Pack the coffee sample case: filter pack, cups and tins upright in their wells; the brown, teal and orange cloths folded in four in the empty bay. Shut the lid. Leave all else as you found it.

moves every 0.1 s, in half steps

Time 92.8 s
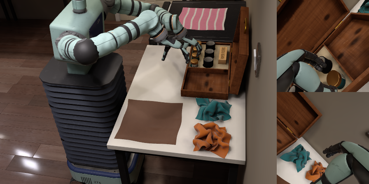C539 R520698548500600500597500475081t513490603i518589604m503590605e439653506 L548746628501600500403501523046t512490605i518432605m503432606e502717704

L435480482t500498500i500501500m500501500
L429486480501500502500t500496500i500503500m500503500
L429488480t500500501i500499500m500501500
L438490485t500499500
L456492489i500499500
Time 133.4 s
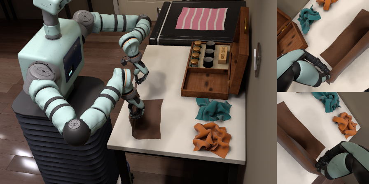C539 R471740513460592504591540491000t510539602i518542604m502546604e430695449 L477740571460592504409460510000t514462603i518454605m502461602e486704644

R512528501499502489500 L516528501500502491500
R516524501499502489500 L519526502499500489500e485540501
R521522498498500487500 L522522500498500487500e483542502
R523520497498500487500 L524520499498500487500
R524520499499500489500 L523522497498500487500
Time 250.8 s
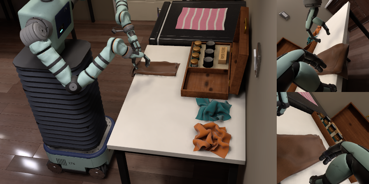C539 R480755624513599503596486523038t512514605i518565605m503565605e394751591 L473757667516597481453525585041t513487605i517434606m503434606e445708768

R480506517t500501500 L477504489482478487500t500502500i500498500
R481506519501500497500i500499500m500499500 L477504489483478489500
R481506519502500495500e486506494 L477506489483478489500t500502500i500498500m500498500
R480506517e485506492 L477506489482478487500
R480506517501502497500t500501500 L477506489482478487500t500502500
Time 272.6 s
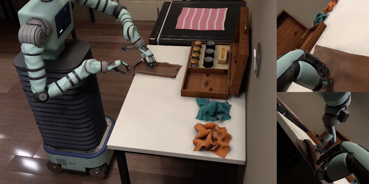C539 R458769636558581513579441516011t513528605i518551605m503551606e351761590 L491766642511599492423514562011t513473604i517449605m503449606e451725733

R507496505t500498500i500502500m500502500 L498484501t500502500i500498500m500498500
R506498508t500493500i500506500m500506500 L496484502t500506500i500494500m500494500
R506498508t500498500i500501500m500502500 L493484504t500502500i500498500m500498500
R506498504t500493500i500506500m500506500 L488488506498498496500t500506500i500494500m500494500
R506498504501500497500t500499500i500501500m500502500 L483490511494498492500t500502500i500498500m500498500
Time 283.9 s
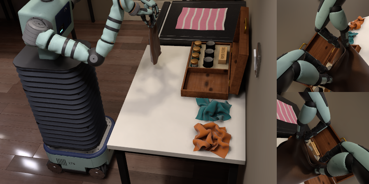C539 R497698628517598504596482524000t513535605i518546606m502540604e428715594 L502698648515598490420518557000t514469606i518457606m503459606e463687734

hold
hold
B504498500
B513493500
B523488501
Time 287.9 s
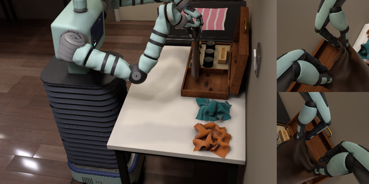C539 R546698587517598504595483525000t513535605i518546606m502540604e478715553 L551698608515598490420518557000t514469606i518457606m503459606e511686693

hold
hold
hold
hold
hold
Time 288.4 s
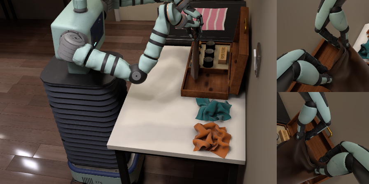C539 R546698587517598504595483525000t513535605i518546606m502540604e478715553 L551698608515598490420518557000t514469606i518457606m503459606e511686693

hold
hold
hold
hold
hold
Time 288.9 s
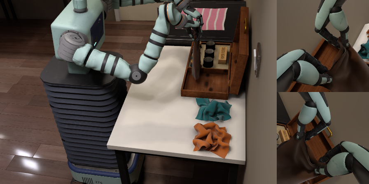C539 R546698587517598504595483525000t513535605i518546606m502540604e478715553 L551698608515598490420518557000t514469606i518457606m503459606e511686693

hold
hold
hold
hold
hold
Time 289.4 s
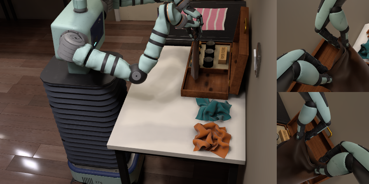C539 R546698587517598504595483525000t513535605i518546606m502540604e478715553 L551698608515598490420518557000t514469606i518457606m503459606e511687693

hold
hold
hold
hold
hold
hold
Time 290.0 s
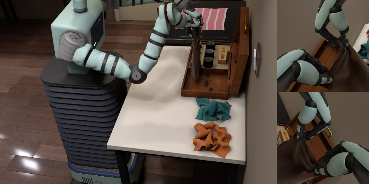C539 R546698587517598504595483525000t513535605i518546606m502540604e478715553 L551698608515598490420518557000t514469606i518457606m503459606e511686693

hold
hold
hold
hold
R498500496 L498502496
R499506494 L499510494
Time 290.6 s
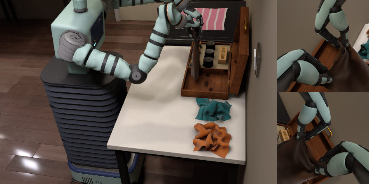C539 R546698587517598504595483525000t513535605i518546606m502540604e477715553 L551699607515598490420518557000t514469606i518457606m503459606e511687693

R497512490 L502516490500502500500
R498516487500502500500 L503522489
R503520487 L506526490501502502500
R504522491499500503500 L506528490
R508526494 L508528494501500502500
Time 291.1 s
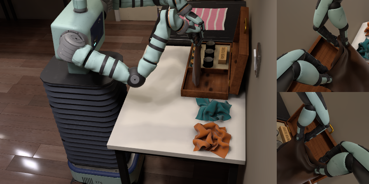C539 R547703585517599504596483524000t513535605i518546606m502540604e476718551 L552705605513599490420517558000t514469606i518457606m503459606e511691691

R511526495499500503500 L512528496504500503500
R513524495499500503500 L516526496504500503500
R518522495499500503500 L518522495501500502500
R522520495499500503500 L521518496501500502500
R524516494499500503500 L524516494
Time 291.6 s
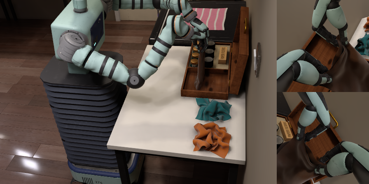C539 R553712583513599503596487524000t513535605i518546606m502540604e475719551 L558713603511599492420513558000t513469606i518457606m503459606e511694688

R526514493499500503500 L526516493501500502500
R526512493 L525514496
R526512493498500501500 L524512494503500501500
R526514493499500503500 L524514494
R525514492 L524514494501500502500
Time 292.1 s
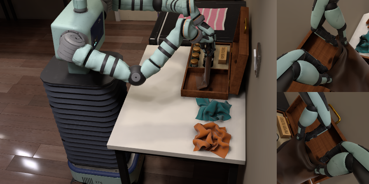C539 R561717581510599503596490525000t513535605i518546606m502540604e477716552 L565718601509599494420511559000t514469606i518457606m503459606e511695683

R524514494498500501500 L524514494
R524514494 L524514494
R524514494500500500500 L522516495503500501500
R522516495 L522518495
R521518494 L522518495
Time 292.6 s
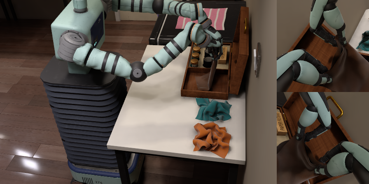C539 R568722579508600502597491525000t513535605i518546606m502540604e479712553 L573724600507600495420508559000t514469606i518457606m503459606e511696676

R521518494 L521518496
R521518496 L519520497499498498500
R521520496 L518520495
R518522495 L519520497
R512524496 L513524498499500498500
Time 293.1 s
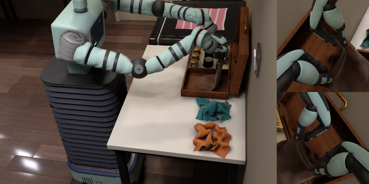C539 R575729578508600502597491525000t513535605i518546606m502540604e480709555 L579730598507600495419509558000t514469606i518457606m503459606e510697671

R508526498501500497500 L508528498498500496500
R502528499500502496500 L502528499498500496500
R494528501500500496500 L496528502498500496500
R489528501502500495500 L493528504497500495500
R489526501502500495500 L490526503
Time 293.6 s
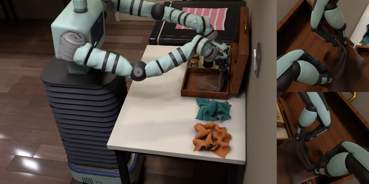C539 R576738578512599503596488524000t513535605i518546606m502540604e478714555 L581739598510599493419512558000t514469606i518457606m503459606e509702671

R492518502 L492520502498500496500
R494512501501500497500 L494512501
L495504503
hold
hold
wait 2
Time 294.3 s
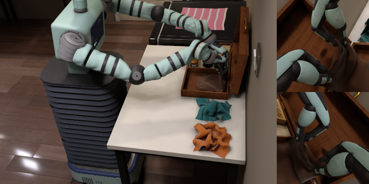C539 R575741578514599503596486524000t513535605i518546606m502540604e477717554 L580743598511599492420514558000t514469606i518457606m503459606e508705672

R496496500
R493494499 L496496500
hold
hold
hold
R492498502 L491500505499500498500
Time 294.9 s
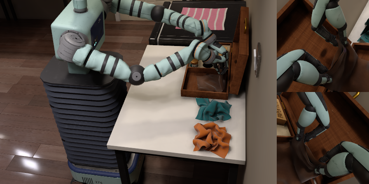C539 R575741578514599503596486524000t513535605i518546606m502540604e477717554 L580743598511599492420514558000t514469606i518457606m503459606e508705672

R487502505501500497500 L485502506496500497500
R480506506502500495500 L481506507495500496500
R474510507503500492500 L477508507496500493500
R470512507503500492500 L471510508496500493500
R470512507503500492500 L471510510495500494500
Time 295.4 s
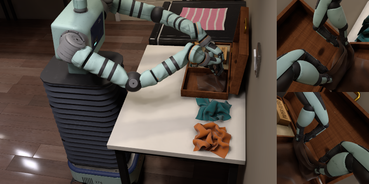C539 R571743579518598504595481524000t513535605i518546606m502540604e471726552 L576745599516598489420519557000t514469606i518457606m503459606e507710680

R470512507503500492500 L473512509495502494500
R472514507503500492500 L473512509495502494500
R474516507503500492500 L474514507495500494500
R471518506503500492500 L476516506495500496500
R473518505501500493500 L476516506497500495500
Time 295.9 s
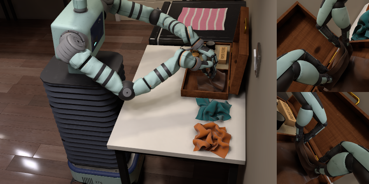C539 R563749581527596507593472523000t513535605i518546606m502540604e463736550 L568750602522596484422528556000t514469606i518457606m503459606e504717687

R475518504501500493500 L476516506496500493500e489518517
R475516504504498494500 L476516506495500494500
R476516506502498495500 L478514505495500496500
R482512505502500495500 L484510504498500496500
R487506502 L488506504498500496500
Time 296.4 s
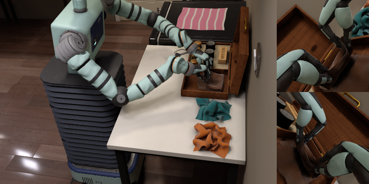C539 R557753583533594508591466523000t513535605i518546606m502540604e456742549 L563754603527594481423533555000t514469606i518457606m503459606e501723691

R494502501
hold
hold
hold
R494500501 L494500501
R492502502 L490502503
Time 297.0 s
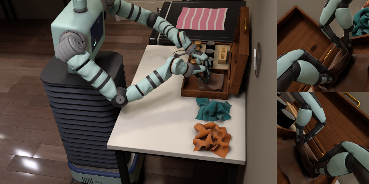C539 R556755583533594508591466523000t513535605i518546606m502540604e455743549 L562755603528594480424534555000t514469606i518457606m503459606e500724692

R490506503501500497500 L487506505
R488508504 L483508506499500498500
R488510504 L481510507
R489512505 L481512507
R489514505501500497500 L481514507499500498500
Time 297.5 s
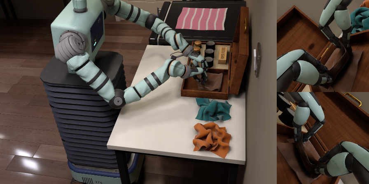C539 R554757584534594509591465523000t513535605i518546606m502540604e452745550 L559758604529594480424535555000t514468606i518457606m503459606e498727694

R488514504 L483516506
R487516502501500497500 L486514503497500499500
R490516503 L487516502
R494510501499500498500 L492512502499500498500
R496506500 L495508503
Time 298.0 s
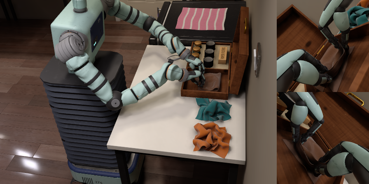C539 R552762585536593509590463523000t513535605i518546606m502540604e448748550 L555763605530593478424537554000t514468606i518457606m503459606e494731696

L496502502499502498500
hold
hold
hold
hold
R500498500
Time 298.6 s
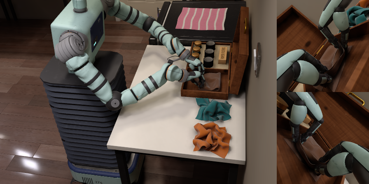C539 R552763585536593509590463523000t513535605i518546606m502540604e448748550 L555764606530593478425538555000t514468606i518457606m503459606e494732696

hold
hold
hold
hold
hold
R503494501t503531484i498477489m502493496 L503494496t503466483i497522489m501510494
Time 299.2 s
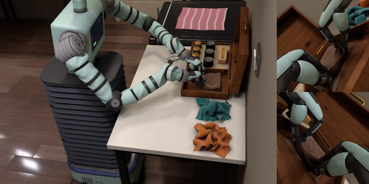C539 R552763585536593509590463523000t513535605i518546606m502540604e448748550 L555764606530593478425538555000t514468606i518457606m503459606e494732696

R506492504t502522490i499484493m501496497 L506492495t502475489i498515493m501506496
R503492505t500503498i500498498m500506500 L499492494501500502500t500493497i499499500m500496499
R495492507499500503500t498500499i501498499m499504500e508494494 L491492496502500504500t499496499m500497500
R487490509498500505500t498493499i503504499m500510501e507494492 L486490498505500504500t499503498i501494499m499493499
R484488508497500508500t498496500i502500499m500504501 L481488498505500506500t499500499i501498499m500497500
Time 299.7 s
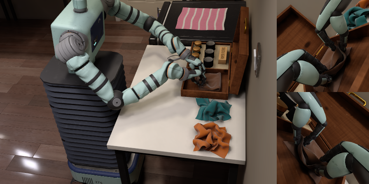C539 R552762586535593508591464523000t513534605i517547606m503545604e450747550 L555763605529593479424536555002t513468606i517454606m504455606e495731695

R484480508498500510500t499491500i501507499m500507501 L482482500506500508500t499505498i501493498m500492499
R488472506497500513500t500497500i500503500m500502500 L487472500507500510500t500503499i500497499m500497500
R490454507497500515500t500493500i500508500m500507500e534474496 L490454498509500513500t500507500i500493500m500494500
R491436505496500518500t501490500i500511500m500511500e545460486 L490436498510500515500t500511501i500490501m500491501
R488422504496500518500t500485500i500515500m500515500e548456493 L487422500512500514500t500515501i500485501m500486501
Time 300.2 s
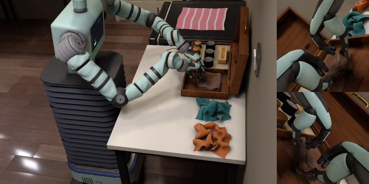C539 R549752588522597505595478524020t512523605i518556605m503556605e456742549 L551753605518597487421523557019t513476604i518445605m503445605e500724694

R484420504495500516500t500488500m500512500 L485420501512500514500t500513500i500488500m500487500
R488448504497500511500 L487446502507500510500
R495480503
Lt500502500m500499500
hold
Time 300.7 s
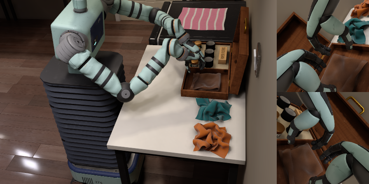C539 R546742589514599503596486524043t512512605i518567605m503568605e462737550 L549742605511599492420514558043t513488604i518433605m503432605e504717692

hold
L497496499
R497496499
L499496498
hold
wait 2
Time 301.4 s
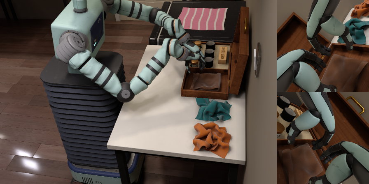C539 R547742588514599503596486524043t512511605i518567605m503568605e462737550 L549742605511599492420514558044t512489604i518433605m503432605e504717692

R492492493500502500500t500501500m500499500 L499502503t500499500m500501500
R483484484499506503500t500503500i500497500m500497500 L500508504501498502500t500498500i500502500m500502500
R473474473500510504500t501505500i500498500m500499500 L501516506503496505500t500495500i499503500e501498497
R464468465500514504500t501511498i500494499m500497499 L502522508505496506500t500498500i500502500m500502500
R460466462498516505500t500504500i500496500m500496500 L502524508505496506500t500496500i500502500
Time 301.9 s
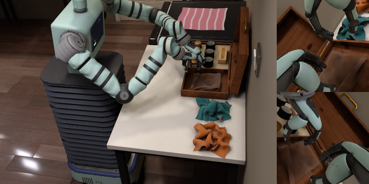C539 R541737583512599502598488517036t513517604i518564605m503566605e460738548 L550746606508599494418510557039t513486604i518435605m503434605e504717692

R458464458498516505500t500506499i500496500m500497500 L502526508504496507500t501491499i500506499m500504499
R459466456498516505500t500499501i500500501 L502526508504496507500t500499500i500501500m500501500
R459470456499516507500t500501500i500497500m500495500 L502524508505496504500t500493499i500505500m500504500
R457476452499514507500t500505499i500496499m500497499 L500520504504498503500t500503500i500499500m500501500
R456482449498512505500t500501500i500498500m500499500 L499518503m500501500
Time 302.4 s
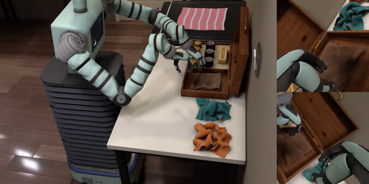C539 R530729571507600501600493503026t513521604i518559605m503560605e458739545 L551754608503600498416503554029t513480604i518439605m503438605e503719691

R456486449498512505500t500501500i500499500m500499500 L498518501501500502500i500498500
R456488449500512504500t500506499i500496500m500497500 L498516501
R455490447501510506500t500500501i500498500m500497500e481502467 L498514501501500502500
R455490447499510507500t500504500i500497500e475486439 L498514501
R457490448498510505500t500498501i500500501e470472414 L500514500501500502500
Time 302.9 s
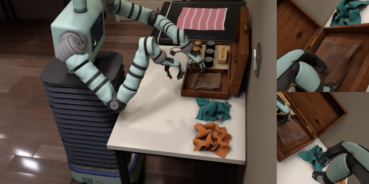C539 R518727556503600500600497492020t513524604i518556605m503557605e451739535 L551759608501600499416501554034t513484604i518437605m503438605e502721690

R460490453500510504500t500502500i500498500m500499500e466464412 L497512499
R468492465t500498500i499500500e471468434 L498510501
R479492477499504503500i500501500e480478461 L498504501
R488494490i500501500 L498500501501500502500
hold
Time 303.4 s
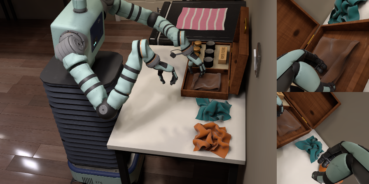C539 R511726547501600499599499486020t513523604i518556605m503556605e444733520 L551762608500600500416500554034t513484604i518437605m503438605e502722689

L499498503
hold
hold
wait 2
L497496504
hold
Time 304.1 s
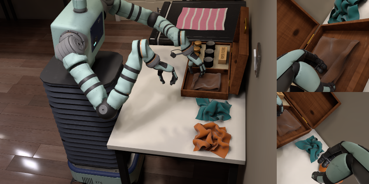C539 R511726547500600499599499486021t513523604i518556605m503556605e444733519 L551762608500600500416500554034t513484604i518437605m503438605e502722690

R497496504
hold
hold
Lt500496500i500504500m500505500
hold
Lt500496500i500504500m500505500
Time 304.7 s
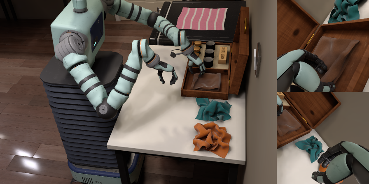C539 R511725548500600499599499486021t513523604i518556605m503556605e444733519 L551762608500600500416500554028t513481604i518440605m503441605e502722690

Lt500501500i500499500m501500500
Lt500493499i500504499m500502499
Lt499500500i500501500m500501500
Lt500497500
Lt501490498i500506499m500504499
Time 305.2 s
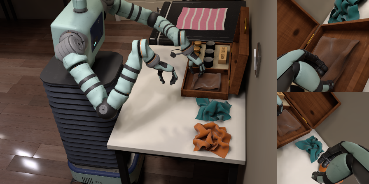C539 R511725548500600499599499486021t513523604i518556605m503556605e444733519 L551762608500600500416500554022t513478604i518443605m504444605e502722690

Lt500499500i500500501m500501500
Lt500493498i500505499m500503499
Lt499503502i500499501m500501501
Lt499500501i500504500m500503500
Lt500500502m500503501
Lt501495499i500504499m500502500
